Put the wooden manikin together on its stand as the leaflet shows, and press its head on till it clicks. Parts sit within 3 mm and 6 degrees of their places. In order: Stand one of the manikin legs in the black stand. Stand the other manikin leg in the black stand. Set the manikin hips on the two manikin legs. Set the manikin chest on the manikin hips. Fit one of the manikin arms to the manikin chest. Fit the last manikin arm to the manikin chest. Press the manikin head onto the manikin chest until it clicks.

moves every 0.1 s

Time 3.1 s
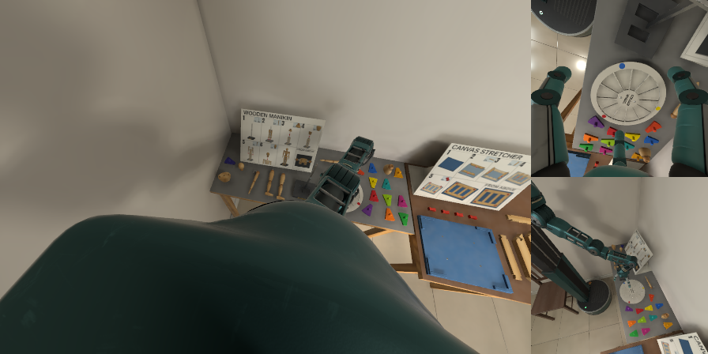C564 R582691330500600500539500592148t500416653i573542653m427542653e550610298 E523564

hold
R505499504502503497500t500506500i495497500m505497500
R514496511504508492500t500512500i490494500m510494500
R522493518507513487500i490494500m510494500
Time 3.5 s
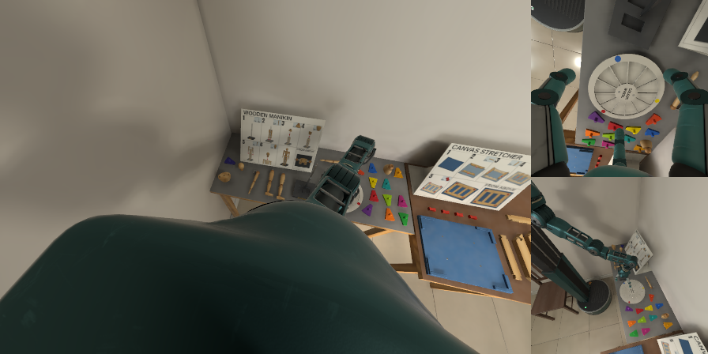C564 R586690333508600503546493589135t500424653i566538653m434538653e550610298 E523564

R527490522509517485500t500509500i491495500m509495500
R529488522510520484500t500506500i491495500m509495500
R530485523511521484500t500505500i491495500m509495500
R528483522512521485500t500505500i491495500m509495500
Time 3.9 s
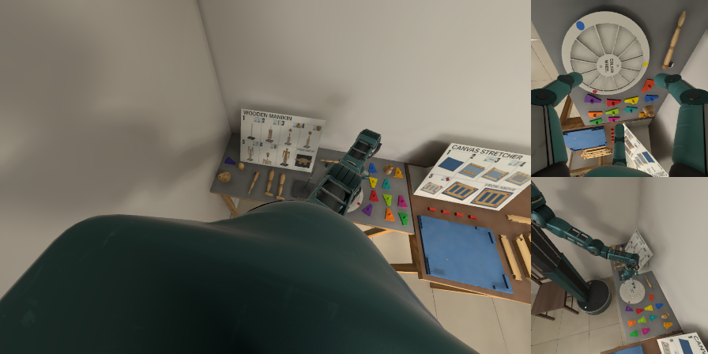C564 R599685342532594512564469570113t500433653i555532653m445532653e551609298 E523564

R527481520512521487500t500507500i491495500m509495500
R525480518513522488500t500508500i490495500m510495500
R523479517513523489500t500508500i490494500m510494500
R517479517514523491500t500508500i490494500m510494500
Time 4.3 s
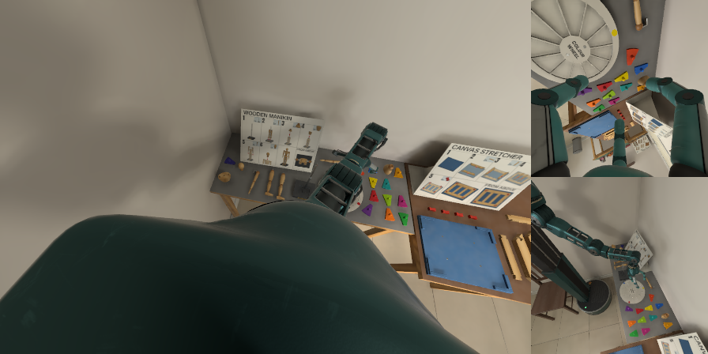C564 R610676350551585514576448539090t500442653i544525653m456525653e551609298 E523564

R512478520514523492500t500508500i490494500m510494500
R497482524514521494500t500508500i490494500m510494500
R478485529515519496500t500508500i495497500m505497500
R458492530513514499500t500511500i495497500m505497500
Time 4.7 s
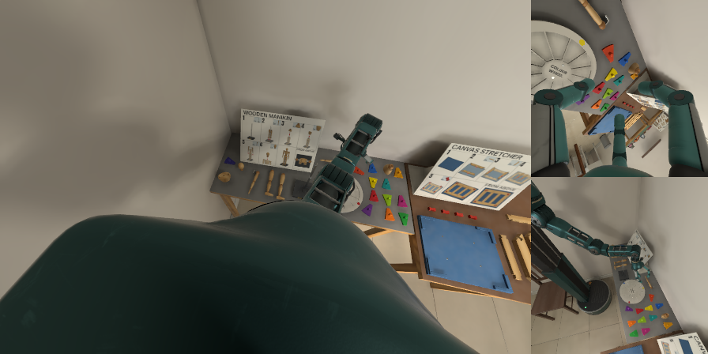C564 R606669360562578514578437504069t500451653i535520653m465520653e547612299 E523564

R446499527508508501500t500512500
R439505522505502502500t500501499i497499499m503499499
R436508517503499503500t500507498i489493497m511493497
R435508512502497503500t500504500i499499500m501499500
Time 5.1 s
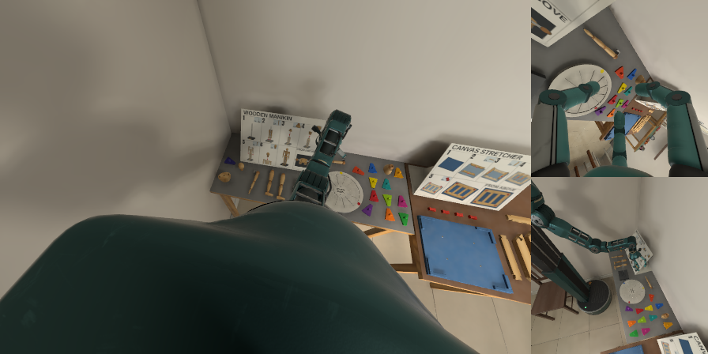C564 R580671369559579517580440497054t500460652i528516651m472516651e534620299 E523564

R436507508501497503500t500507499i494497498m506497498
R435508503501497504500t500512497i489494496m511494496
R434507499501496504500t500500501i503502501m497502501
R434507494500496504500t500498501
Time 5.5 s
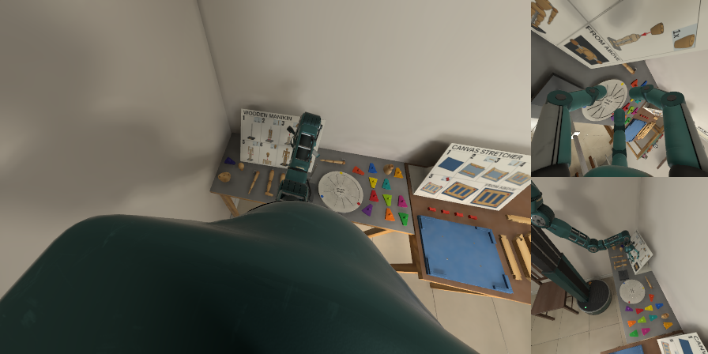C564 R553674370555581521583444501042t500468651i524514651m476514651e521627296 E523564

R435506491500496504500
R436506487500496505500
R437505482500496504500
R438504477499496504500
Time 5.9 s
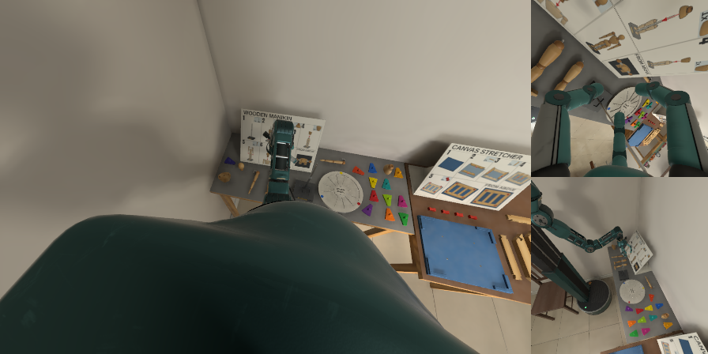C564 R526676364549584524586449506055t500464652i531518653m469518653e510634288 E523564

R440503474499496504500
R442502469498495505500
R444502465498495504500
R449501461498495504500
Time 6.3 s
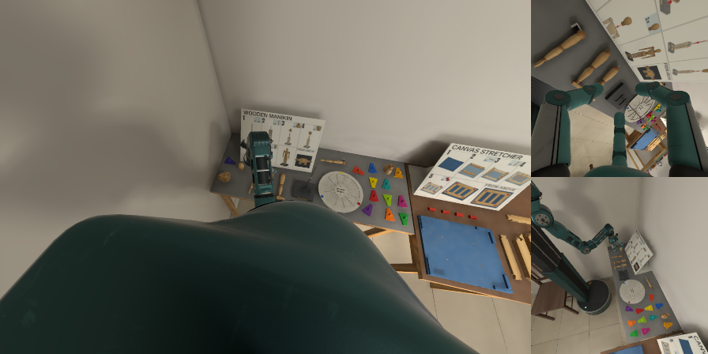C564 R502677351542587526588454513055t500464652i531518653m469518653e502639278 E523564

R453500459497495504500
R460499460497496504500
R467499463497496503500
R480499474
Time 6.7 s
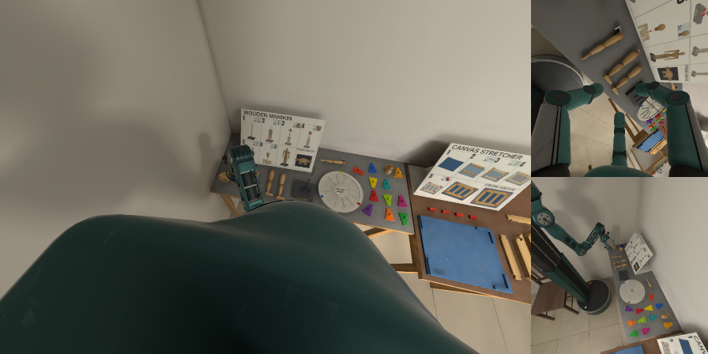C564 R486676335537590525589458520055t500464652i531518653m469518653e499643267 E523564

R491499489499499501500
hold
hold
hold
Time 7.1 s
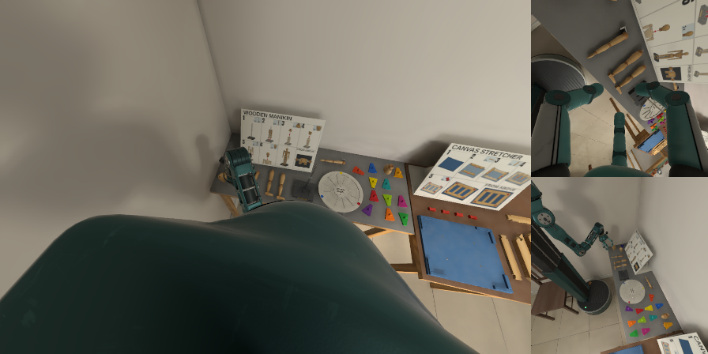C564 R485676333536590525589459520055t500464652i531518653m469518653e499643265 E523564

hold
R500500499 B501500499
B510500493
B524500482
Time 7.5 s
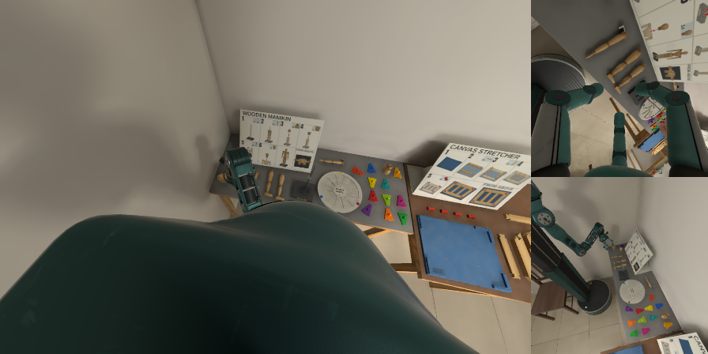C563 R485676334536590525589459520055t500464652i531518653m469518653e499643266 E523564

B540499470
R504503506 B551498460
B558498455
B559498456
